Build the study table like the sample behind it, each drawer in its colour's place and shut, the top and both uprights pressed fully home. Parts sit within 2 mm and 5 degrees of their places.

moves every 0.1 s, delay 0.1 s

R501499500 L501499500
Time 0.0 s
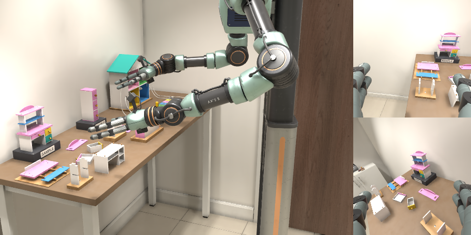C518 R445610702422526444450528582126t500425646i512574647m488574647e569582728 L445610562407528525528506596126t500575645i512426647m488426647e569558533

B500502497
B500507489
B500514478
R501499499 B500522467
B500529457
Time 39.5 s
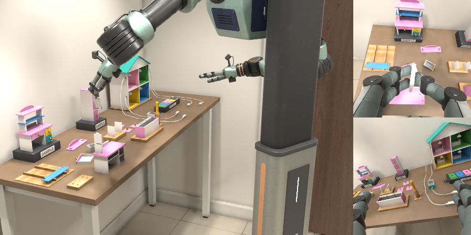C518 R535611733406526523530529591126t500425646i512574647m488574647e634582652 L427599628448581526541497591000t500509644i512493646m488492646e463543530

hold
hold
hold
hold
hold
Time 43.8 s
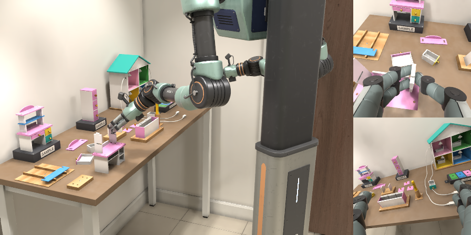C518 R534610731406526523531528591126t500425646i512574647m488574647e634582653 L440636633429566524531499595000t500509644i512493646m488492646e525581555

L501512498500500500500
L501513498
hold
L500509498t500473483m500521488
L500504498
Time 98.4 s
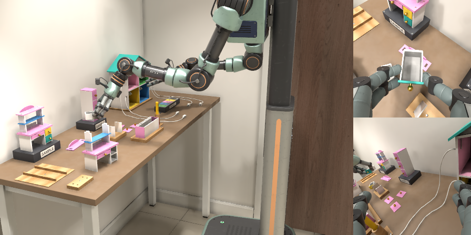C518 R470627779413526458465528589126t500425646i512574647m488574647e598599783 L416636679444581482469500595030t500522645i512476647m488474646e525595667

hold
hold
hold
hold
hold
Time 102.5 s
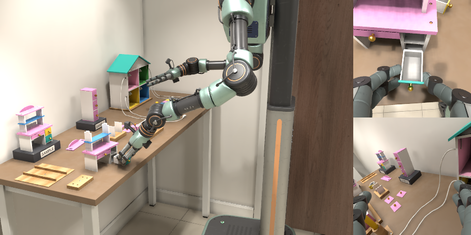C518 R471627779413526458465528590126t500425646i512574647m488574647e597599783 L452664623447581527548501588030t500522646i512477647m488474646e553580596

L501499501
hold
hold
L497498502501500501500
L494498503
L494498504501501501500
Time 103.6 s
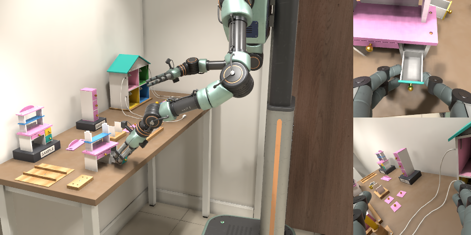C518 R471627779413526458465528590126t500425646i512574647m488574647e597599783 L448664625447580529548501588030t500522646i512477647m488474646e551583598

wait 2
L499499502
L495499503
L491499505
L489499506
L493499505
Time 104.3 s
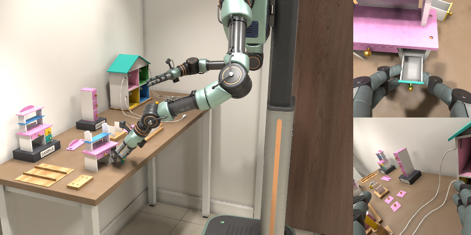C518 R471627779413526458465528590126t500425646i512574647m488574647e597599783 L446664626447580529548501588030t500522646i512477647m488474646e549584600

hold
hold
hold
hold
Lt500494498i500505499m500504499
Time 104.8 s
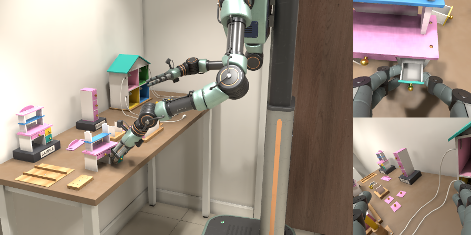C518 R471627779413526458465528590126t500425646i512574647m488574647e597599783 L444664628447580529548501588030t500522646i512477647m488474646e548585602

Lt500498500i500502500m500501500
Lt500501500i500499500m500499500
Lt500502500i500498500m500498500
Lt500503500i500497500m500497500
Lt500504500i500496500m500496500
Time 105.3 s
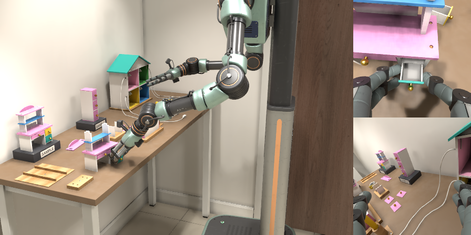C518 R471627779413526458465528590126t500425646i512574647m488574647e597599783 L444664628447580529548501588033t500524646i512475647m488473646e548585602

Lt500509500i500494500m500494500
Lt500507499m500497500
Lm500499500
Lm500501500
L502499500500500499500
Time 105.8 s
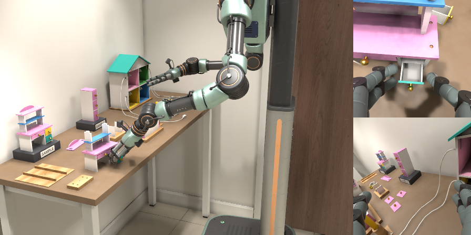C518 R471627779413526458465528590126t500425646i512574647m488574647e597599783 L444664628447580529548501588047t500532645i512469647m488468646e548585602

L509499496498501496500
L516500490496502494500
L515501483495502492500
L508502478495501491500
L499502478497501492500
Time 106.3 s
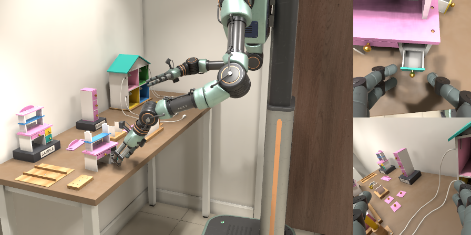C518 R471627779413526458465528590126t500425646i512574647m488574647e597599783 L449664624454585526550501587047t500533645i512468647m488468646e548583598

L494502481498501494500
L495501489
hold
hold
hold
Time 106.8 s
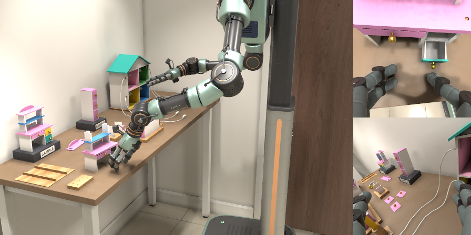C518 R470627779413526458465528590126t500425646i512574647m488574647e597599783 L447666616461589523551500586047t500533645i512468647m488469646e543582598

L497498503
L491498506500500501500
L488498508
L489498508
L490498507
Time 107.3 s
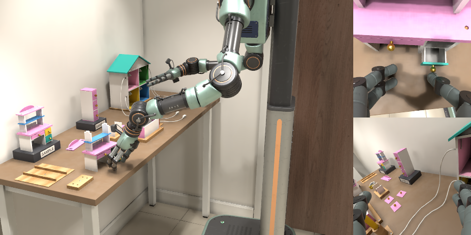C518 R471627779413526458465528590126t500425646i512574647m488574647e597599783 L444665618461589523551500586047t500533645i512468647m488469646e540584601

L491498506
L495498503
hold
hold
hold
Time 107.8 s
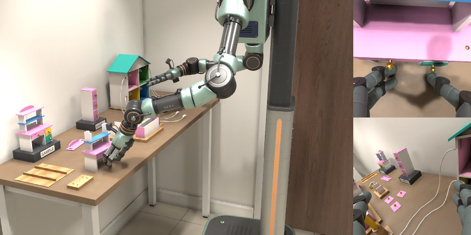C518 R471627779413526458465528590126t500425646i512574647m488574647e597599783 L441665620461589523551500586047t500533645i512468647m488469646e538585603

hold
hold
L502500500
hold
L501499500
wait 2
L508487496498497501500t500502500i500498499m500498500
L514474493497494501500
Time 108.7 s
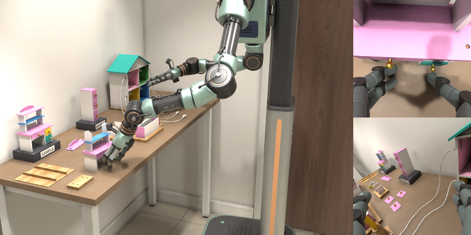C518 R471627779413526458465528590126t500425646i512574647m488574647e597599783 L441665620461589523551500586047t500533645i512468647m488469646e538585603

L513460495495490503500
L506452500493486505500i500499500
L502447504492483506500
L499448506494482506500
L495452512497482507500
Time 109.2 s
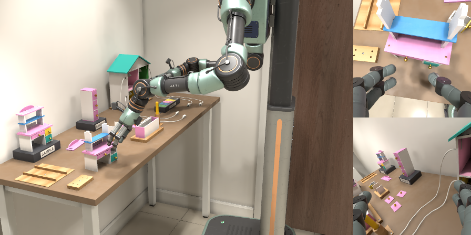C518 R471627779413526458465528590126t500425646i512574647m488574647e597599783 L445642618451587503529514595050t500534645i512467646m488467646e545574590

L491456520499482507500
L486466531504482506500
L482476540508483506500
L478486548511485505500
L476494551512487504500
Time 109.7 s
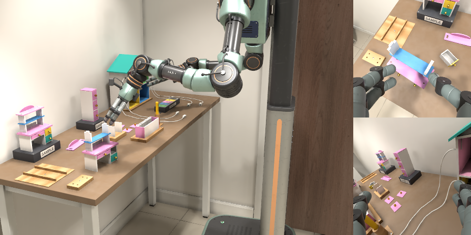C518 R471627779413526458465528590126t500425646i512574647m488574647e597599783 L438625632443582491497509600051t500534645i512466646m488467646e542583599

L475499552513487503500
L476504550513487502500
L477512548511485501500
L479522543507483500500
L486533531501482499500
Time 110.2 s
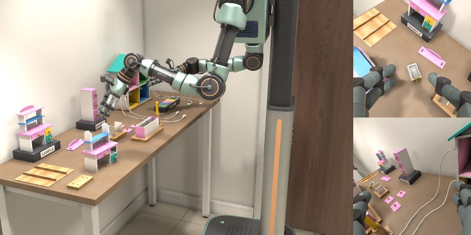C518 R471627779413526458465528590126t500425646i512574647m488574647e597599783 L425628659443582493472488595051t500534645i512466646m488467646e533598636

L493540518496482499500
L498544508493483499500
L500543503492485499500
L501534501493488499500
L501525500494491499500
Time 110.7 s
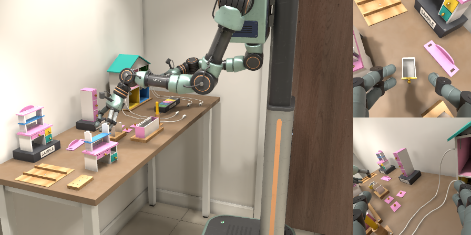C518 R471627779413526458465528590126t500425646i512574647m488574647e598599783 L422649666450581470445497583051t500534645i512466646m488467646e528597660

L501513500497495500500
hold
L501499499
hold
hold
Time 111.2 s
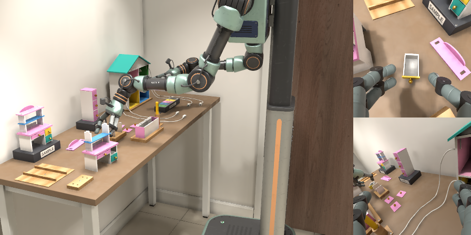C518 R471627779413526458465528589126t500425646i512574647m488574647e598599783 L422654666452580464440500580051t500534645i512466646m488467646e525596664

hold
L500499499
L500499498
hold
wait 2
L499509499
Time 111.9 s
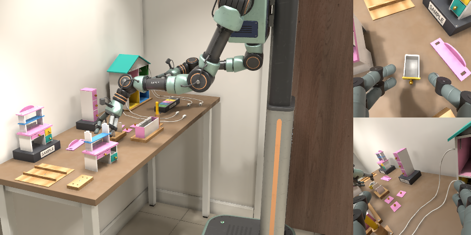C518 R471627779413526458465528589126t500425646i512574647m488574647e598599783 L422654665452580464440500580051t500534645i512466646m488467646e525596663

L497518497
L496523496
L496521496
L497517496
L498511497
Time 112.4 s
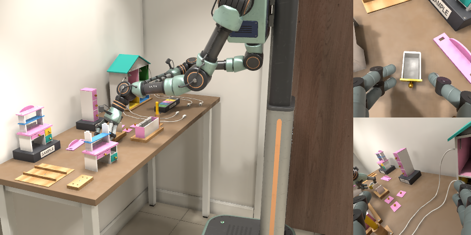C518 R471627779413526458465528589126t500425646i512574647m488574647e598599783 L420662664452580464440500580051t500534645i512466646m488467646e521594663

L500506499
hold
hold
hold
Lt500496500i500504500m500503500
Li500505500m500504500
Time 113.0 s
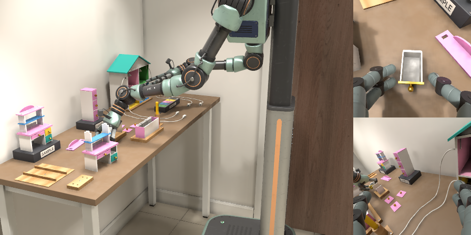C518 R471627779413526458465528589126t500425646i512574647m488574647e597599783 L419665664452580464440500580051t500534645i512467646m488467646e519593663

Lt500495500
Lt500495500i500505500
Lt500495500i500505500m500504500
Lt500496500i500505500
Lt500496500i500504500m500499500
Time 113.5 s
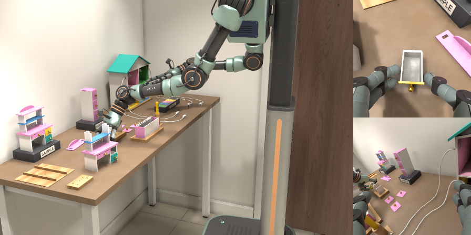C518 R471627779413526458465528589126t500425646i512574647m488574647e597599783 L419665663452580464440500580039t500527645i512474646m488468646e519593663

Lt500496500i500504500
Lt500496500i500504500
Lt500499500i500501500m500501501
Lt500496499i500504499m500505500
Lt500492497i500507498m500508499
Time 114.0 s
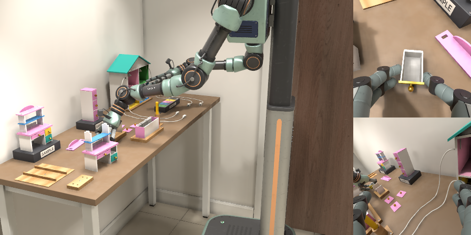C518 R471627780413526458465528589126t500425646i512574647m488574647e597599783 L419665664452580464440500580035t500524645i512476647m488468646e519593663

Lt500490497i500509498m500509499
Lt500490497i500510497m500508499
Li500511497m500505500
Li500512497
hold
L501498500m500505499
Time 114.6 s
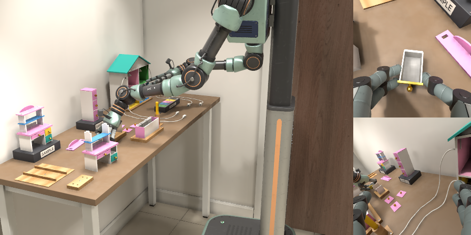C518 R471627780413526458465528589126t500425646i512574647m488574647e597599783 L419665664452580464440500580030t500521645i512477647m488472646e519593663

L501489499501501499500
L501476499501503499500t500492498i500510497m500503499
L501460499503508500500t500494499i500509498m500502500
L502450498505513500500
L502444496505516500500t500493498
